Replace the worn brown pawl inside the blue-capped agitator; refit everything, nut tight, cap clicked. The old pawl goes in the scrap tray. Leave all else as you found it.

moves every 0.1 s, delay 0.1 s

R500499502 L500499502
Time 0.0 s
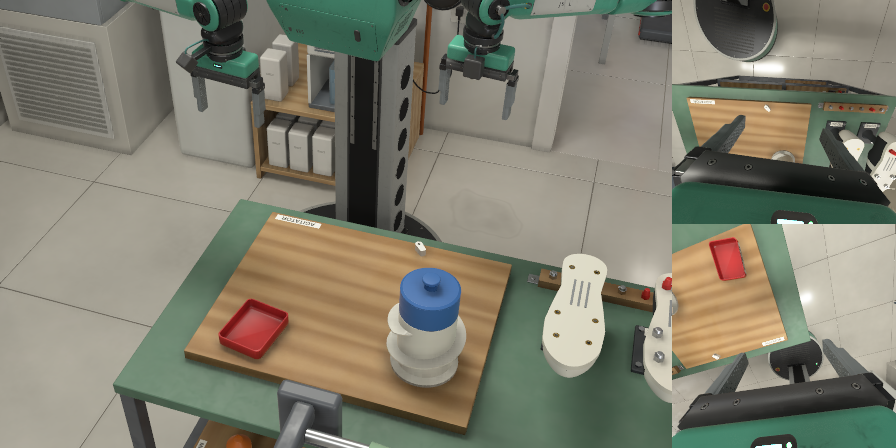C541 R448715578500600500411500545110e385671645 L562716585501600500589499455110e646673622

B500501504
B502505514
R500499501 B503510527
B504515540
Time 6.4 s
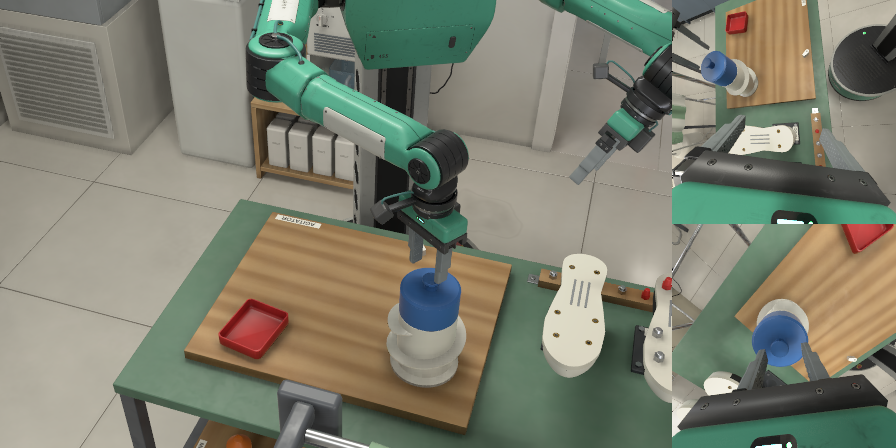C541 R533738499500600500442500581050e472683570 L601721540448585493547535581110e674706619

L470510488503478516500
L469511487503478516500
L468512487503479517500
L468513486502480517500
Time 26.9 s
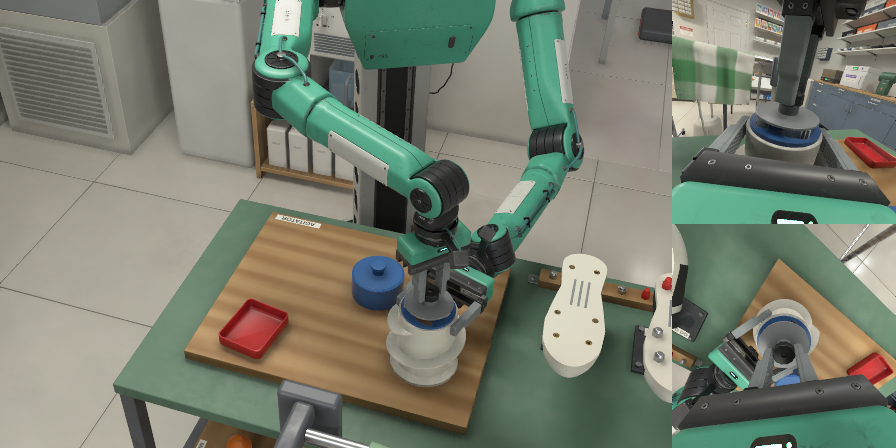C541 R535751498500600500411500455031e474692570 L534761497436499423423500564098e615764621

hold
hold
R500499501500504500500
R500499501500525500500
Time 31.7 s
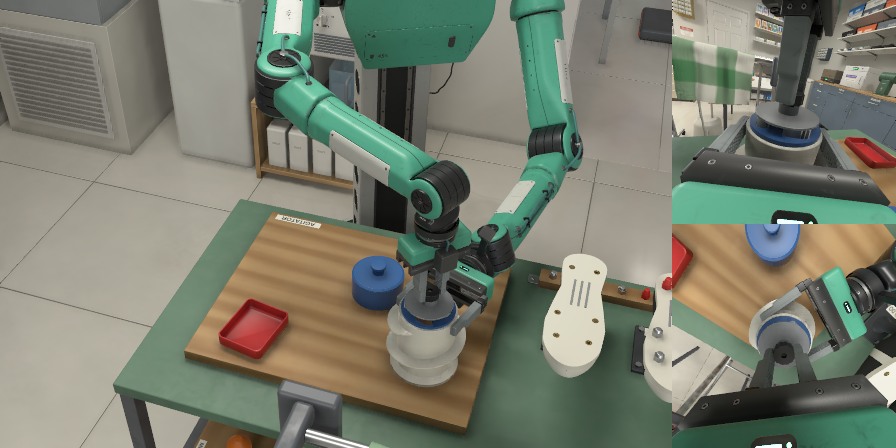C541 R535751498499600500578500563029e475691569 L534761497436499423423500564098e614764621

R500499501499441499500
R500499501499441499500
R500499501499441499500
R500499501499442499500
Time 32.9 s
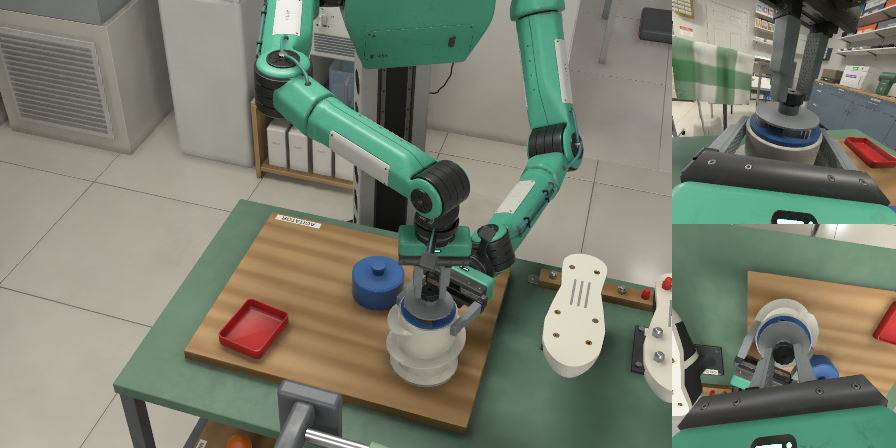C541 R535751498500600500401500483029e475692570 L534761497436499423423500564098e614764621

R500499501499466499500
R500499501499488499500
hold
hold
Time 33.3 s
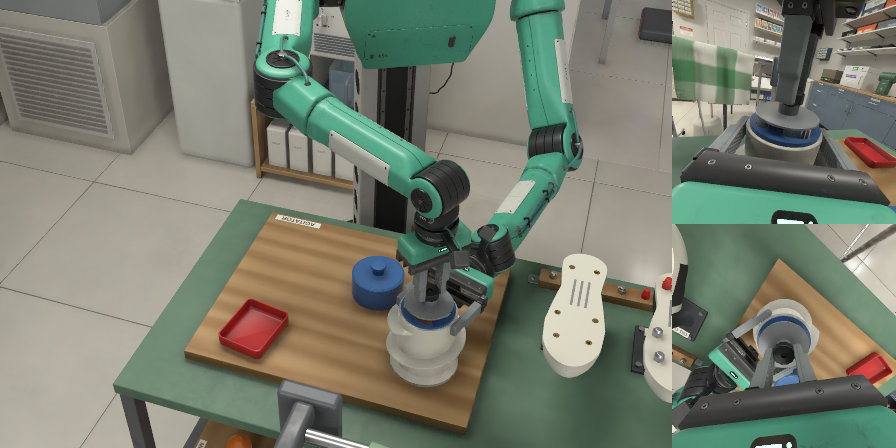C541 R535751498500600500411500455029e475692570 L534761497436499423423500564098e614764621

R500499501500500499513
hold
hold
hold
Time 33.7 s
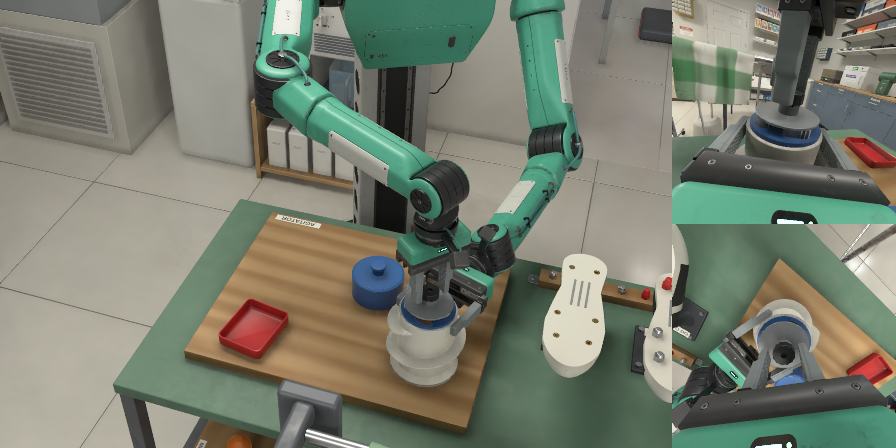C541 R535751498500600500411500454042e475692570 L534761497436499423423500564098e614764621

R500499501500513500500
R500499501500535500500
R500499501500551500500
R500499502500556500500 L500500501
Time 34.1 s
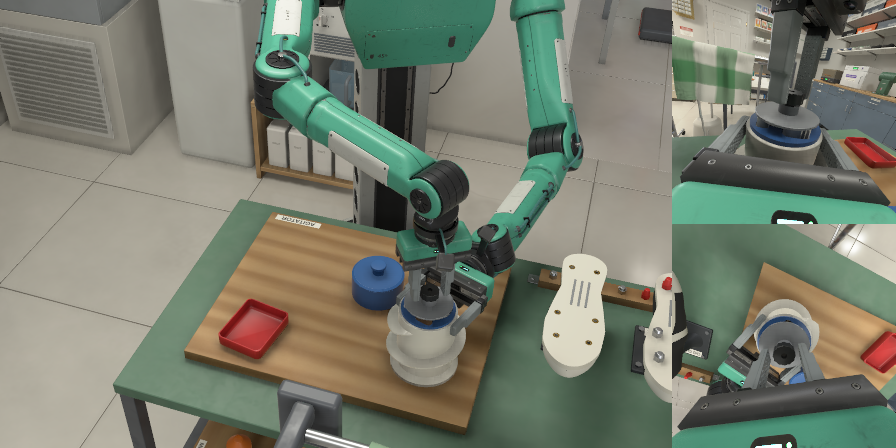C541 R535751498500600500400500497042e475692570 L534761497436499423423500564098e614764621

R500499502500558500500
R500499501500558500500
R500499501500557500500e505498500
R500499501501557499500
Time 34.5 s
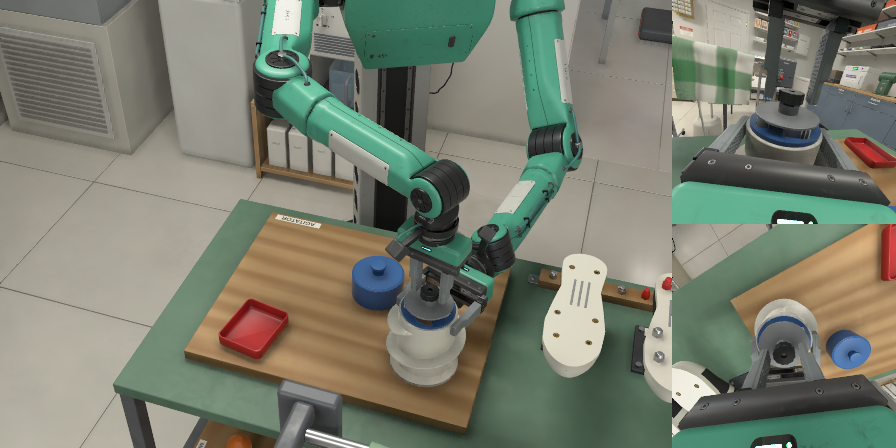C541 R535751498500600500433500574042e475691569 L534761497436499423423500564098e614764621

R499499501500557499500
R499499501500557500500
R500499501500557500500
R501499501500557500500
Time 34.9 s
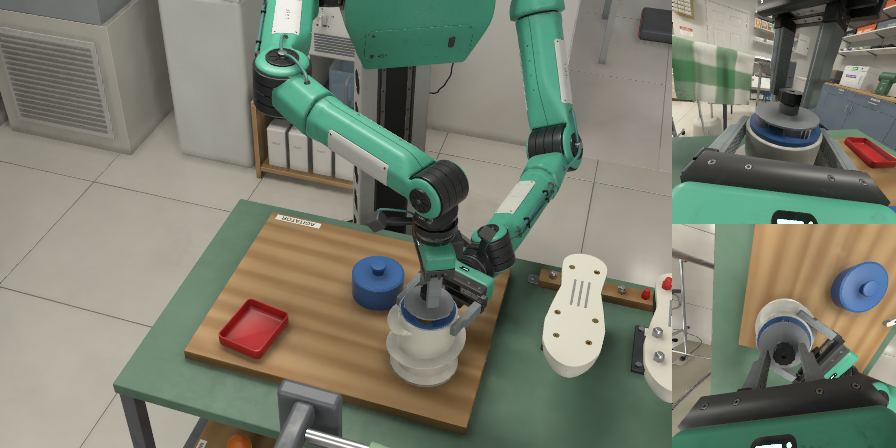C541 R535751498500600500512500599042e475691569 L534761497436499423423500564098e614764621

R500499502501558500500
R500499502501558500500
R500499501500557500500
R500499501500557500500
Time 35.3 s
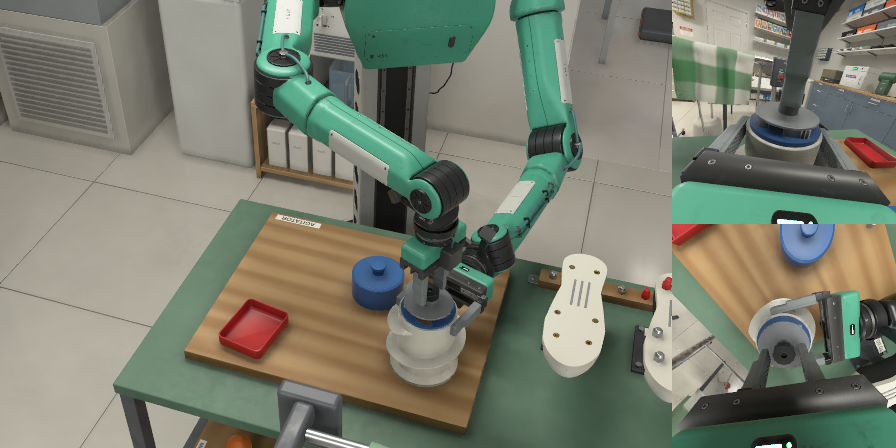C541 R535751498500600500583500556042e475691569 L534761497436499423423500564098e614764621

R499499501500557500500
R500499501500557500500
R500499501500557500500
R500499502500557500500
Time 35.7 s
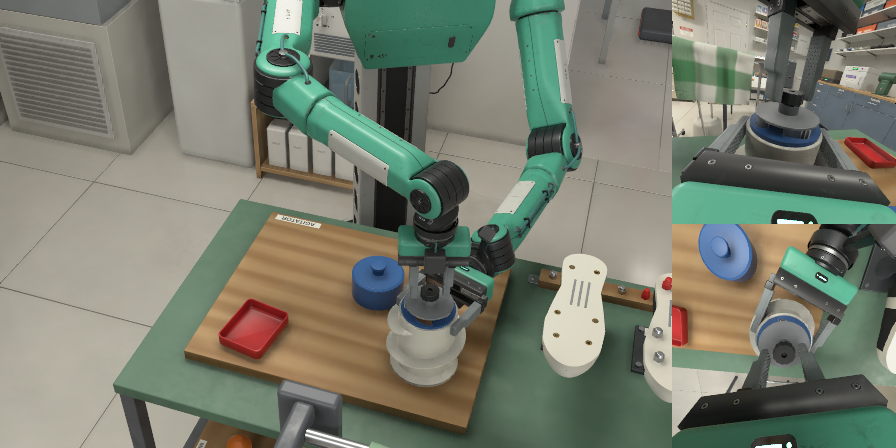C541 R535751498500600500597500474042e475691569 L534761497436499423423500564098e614764621

R500499502500557500500
R500499501500557500500
R500499501500545500500
R500499501500522500500
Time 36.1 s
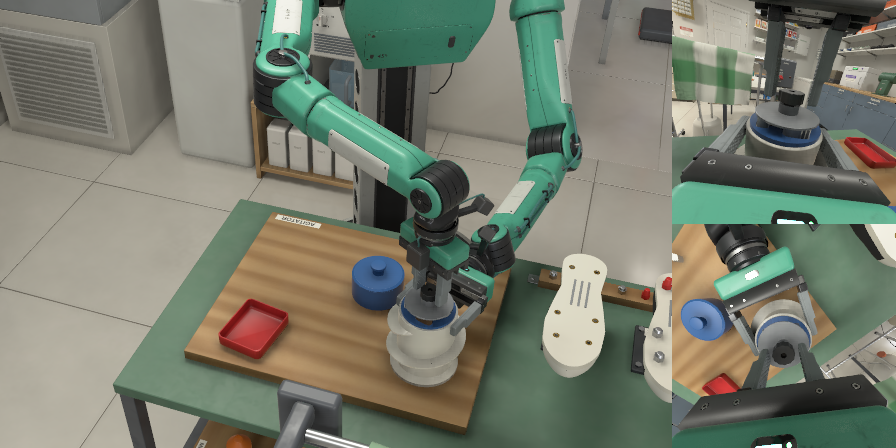C541 R535751498500600500555500416042e475691570 L534761497436499423423500564098e614764621

hold
hold
R500499502
R500499502500500500460
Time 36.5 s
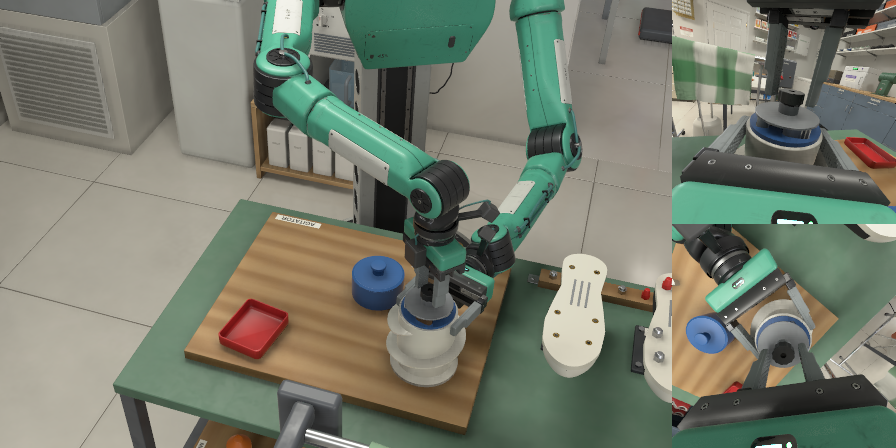C541 R535751498500600500546500411042e475691569 L534761497436499423423500564098e614764621

R499499501500500500460
R500499501500500500470
R500499501
R500499501500487500500
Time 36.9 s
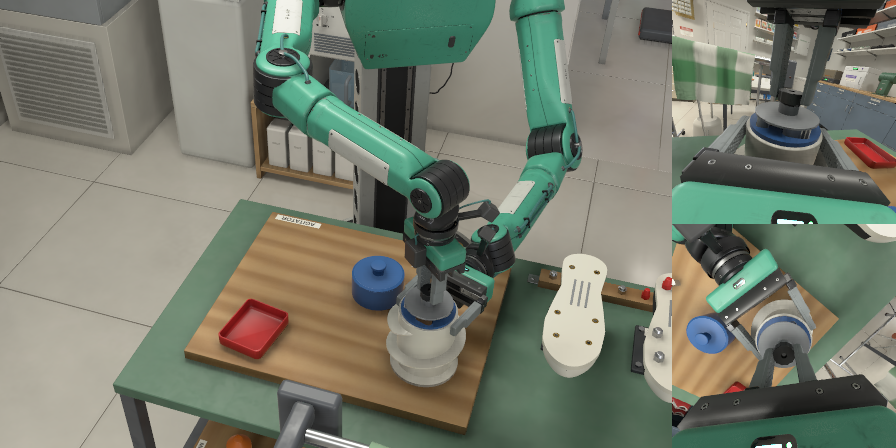C541 R535751498500600500546500411029e475691570 L534761497436499423423500564098e614764621

R500499501500464500500
R500499501500449500500
R500499501500444500500
R500499501499443500500
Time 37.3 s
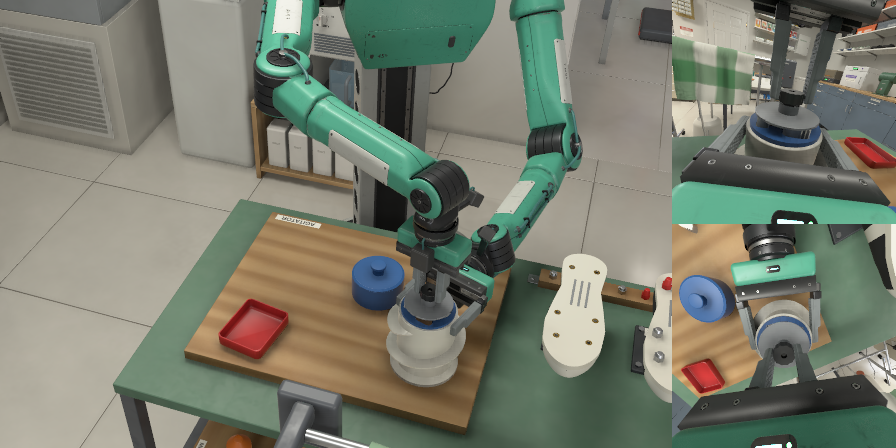C541 R535751498500600500591500458029e475691569 L534761497436499423423500564098e614764621

R500499501499443500500
R500499501499443500500
R500499501499442500500
R500499501499442500500
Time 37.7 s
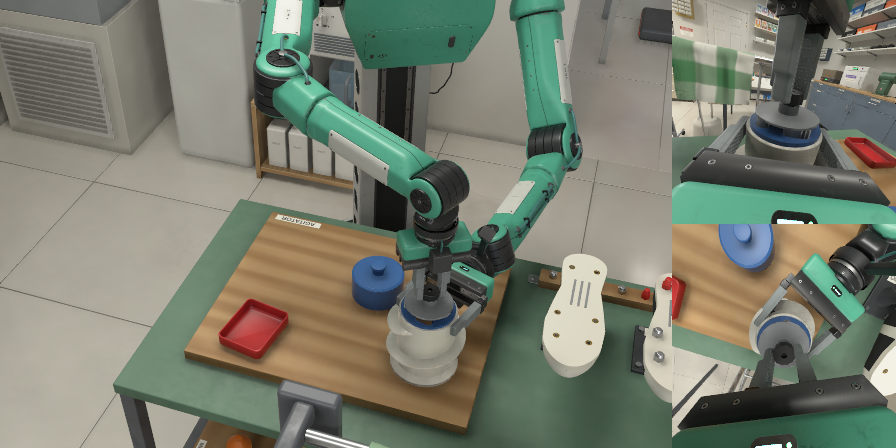C541 R535751498500600500591500541029e475691569 L534761497436499423423500564098e614764621

R500499501499443500500
R500499501499443500500
R500499501499443500500
R500499501499443500500
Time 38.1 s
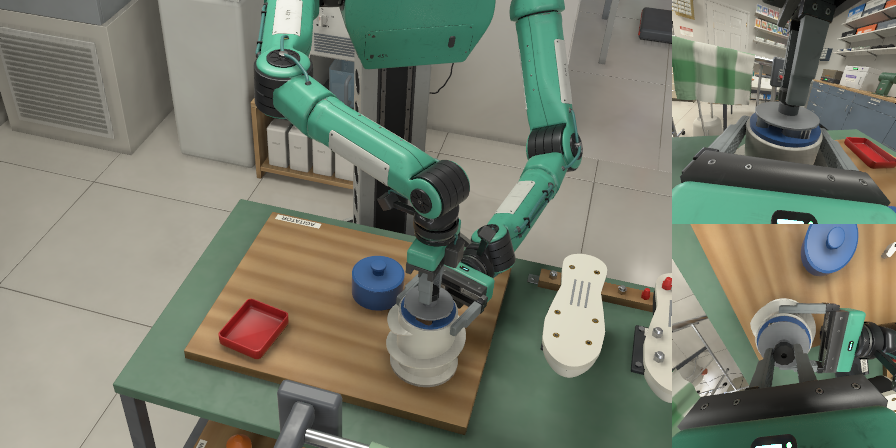C541 R535751498500600500529500596029e475691569 L534761497436499423423500564098e614764621

R500499501499443500500
R500499501499443500500
R500499501499442499500
R500499501499442499500
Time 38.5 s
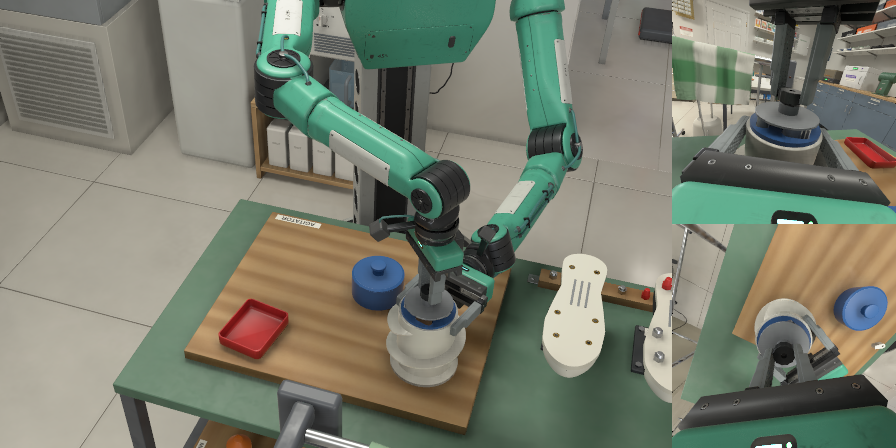C541 R535751498500600500446499584029e475691569 L534761497436499423423500564098e614764621

R500499501499443499500
R500499501499443499500
R500499501499443499500
R500499501499443499500
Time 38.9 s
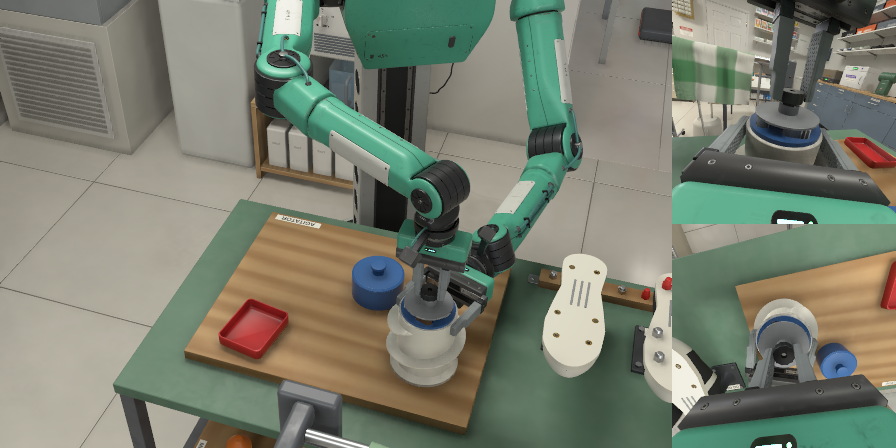C541 R535751498499600500401499515029e475691569 L534761497436499423423500564098e614764621

R500499501499442499500
R500499501499456499500
R500499501499479499500
hold
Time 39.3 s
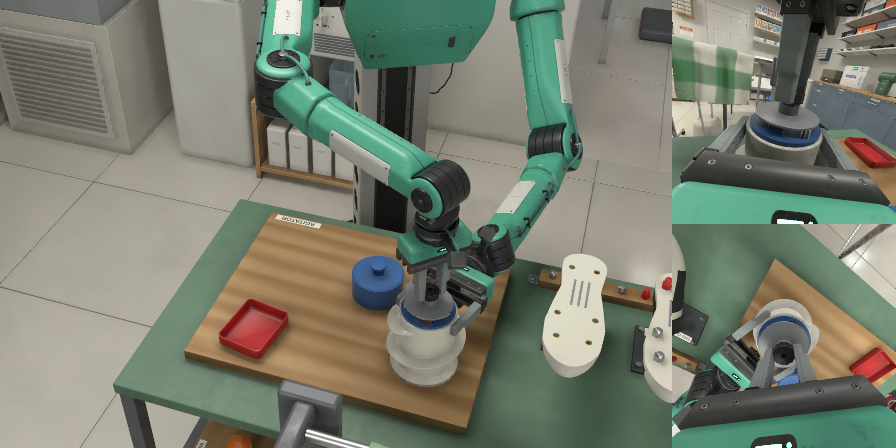C541 R535751498499600500410499456029e475691569 L534761497436499423423500564098e614764621

hold
R500499501500500499513
hold
hold
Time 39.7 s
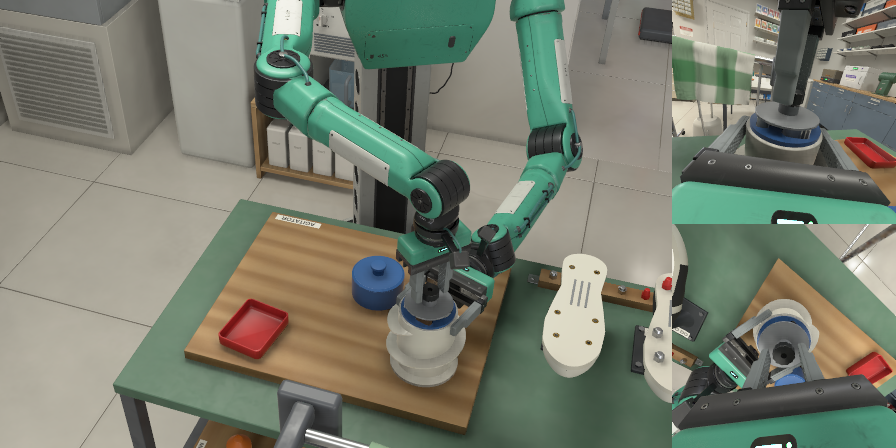C541 R535751498500600500411500455042e475692570 L534761497436499423423500564098e614764621

hold
R500499501499504500500
R500499501500524500500
R500499502500545500500
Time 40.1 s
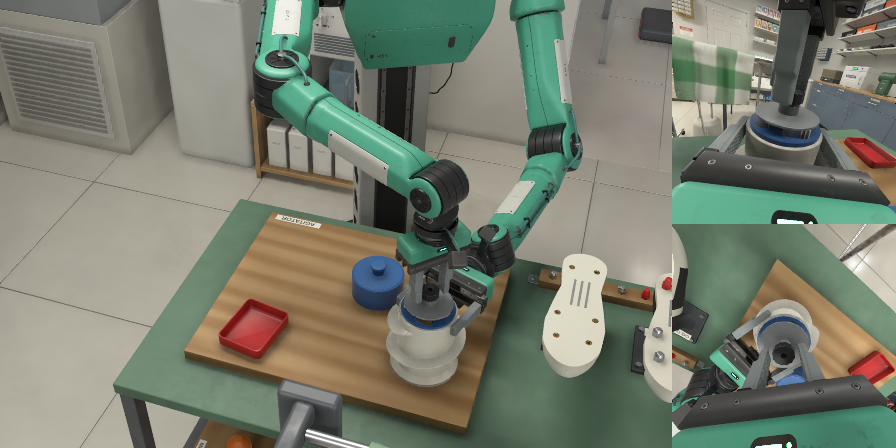C541 R535751498500600500408500461042e475692570 L534761497436499423423500564098e614764621

R500499502500555500500
R500499501500557500500
R500499501500558500500
R500499502500557499500e504498499
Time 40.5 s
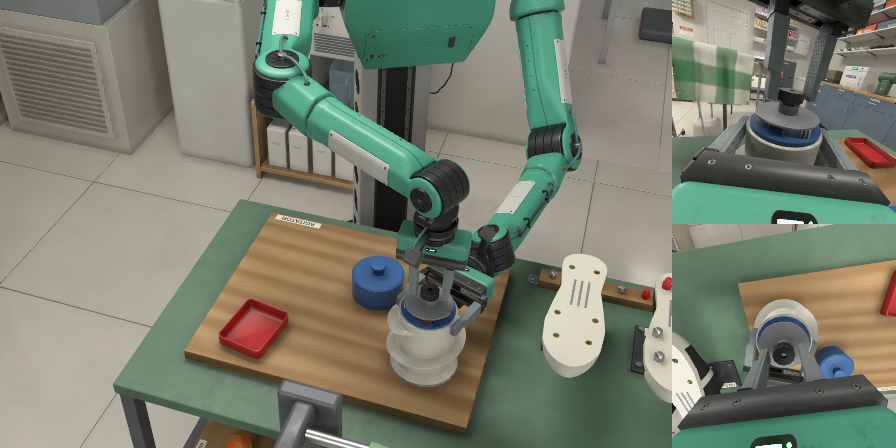C541 R535751498500600500408500540042e475692570 L534761497436499423423500564098e614764621

R500499502500557499500 Le501498497
R499498501500557500500
R500499501501557500500
R500498501500557500500
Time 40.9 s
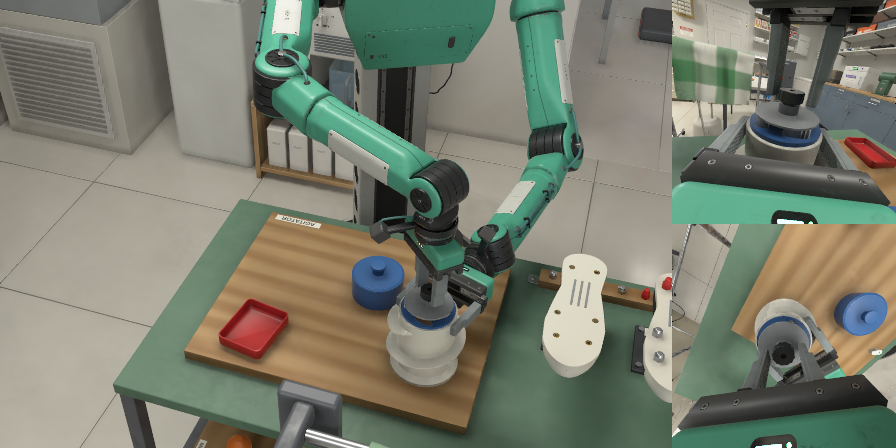C541 R535751498500600500480500598042e475691569 L534761497436499423423500564098e614764621

R500500501500557500500
R500499501500557500500
R500499501500558499500
R500499501500557499500
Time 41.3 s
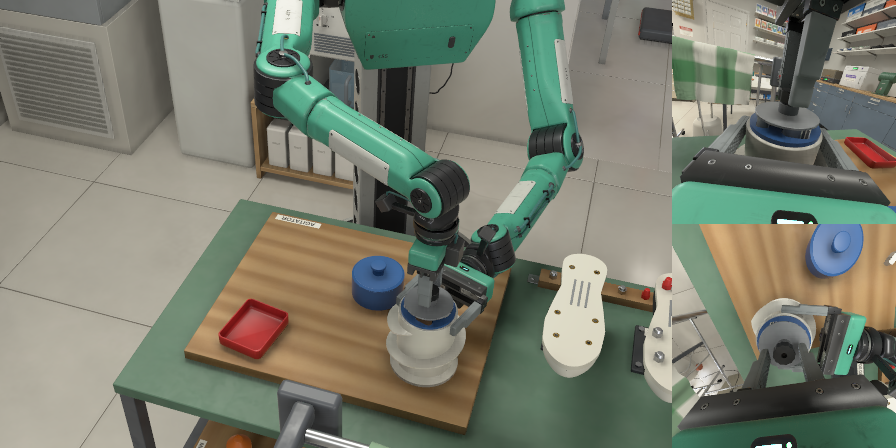C541 R535751498500600500553500585042e475691569 L534761497436499423423500564098e615764621

R500499501500557500500
R500499502501557500500
R500499502501557500500
R500499501500557500500
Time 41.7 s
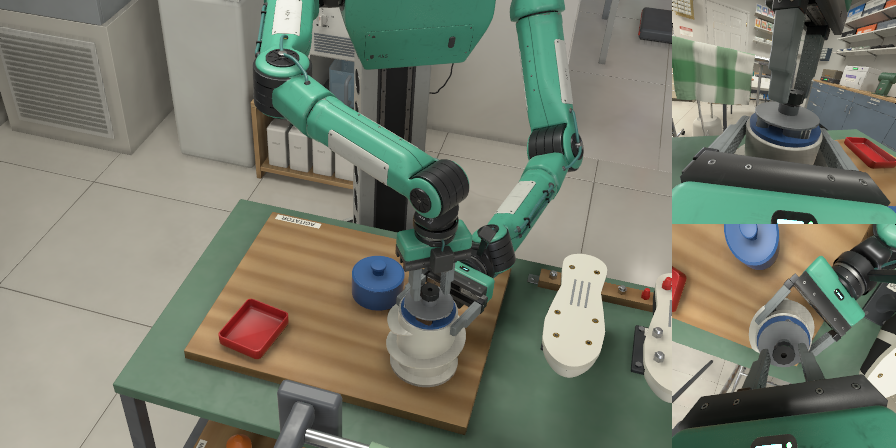C541 R535751498500600500600500506042e475691569 L534761497436499423423500564098e614764621

R500499501500557500500e504496500
R500499501500557500500
R500498502500557500500
R500499502501553500500
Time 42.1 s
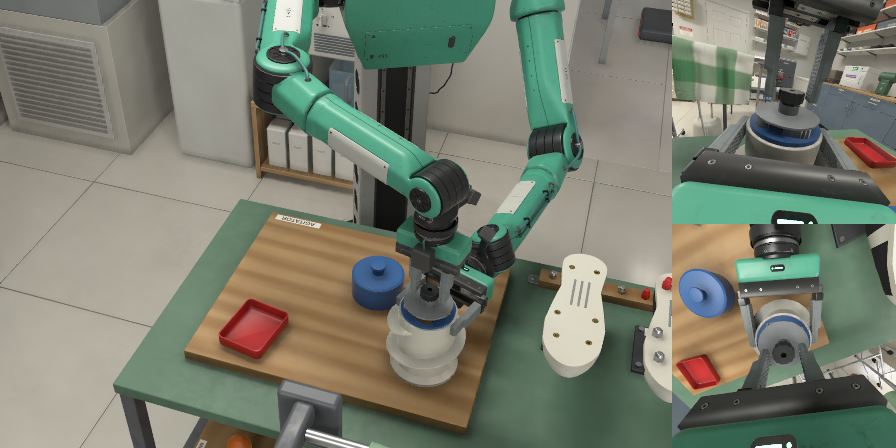C541 R535751498500600499570499428042e474689569 L534761497436499423423500564098e614764621

R499499501501534500500
R500500501500512500500
hold
R500499502500500500500
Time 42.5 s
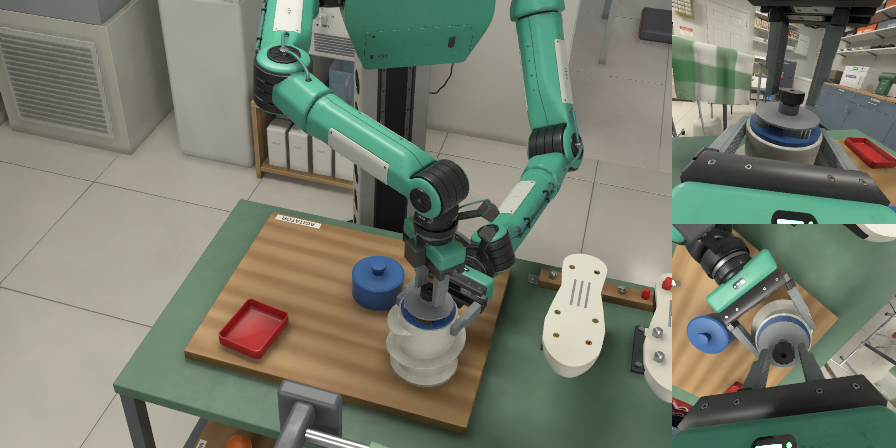C541 R535751498500600500545500411042e475690569 L534761497436499423423500564098e614764621

hold
hold
R500499501500500500460
R500499501500500500460
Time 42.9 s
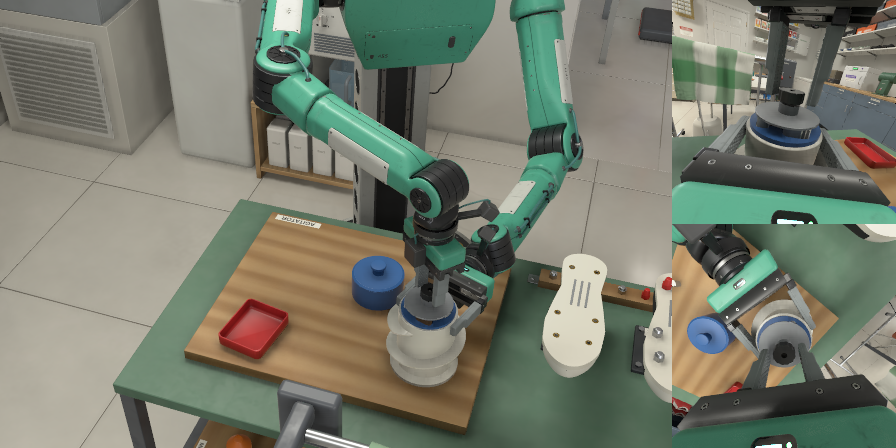C541 R535751498500600500545500411036e475689569 L534761497436499423423500564098e614764621

R500499501500500500464
hold
R500499501500496500500
R500499501500476500500
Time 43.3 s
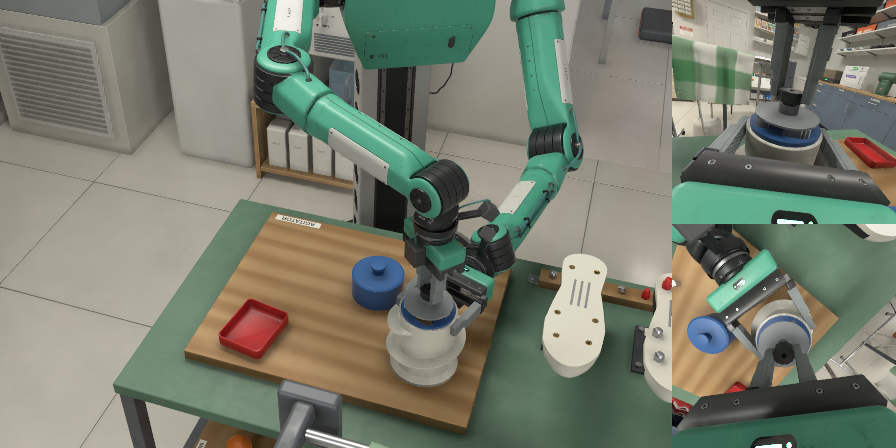C541 R535751498500600500545500411029e475689569 L534761497436499423423500564098e614764621

R500499501499455500500
R500499501499445500500
R500499501499443500500
R500499501499442500500
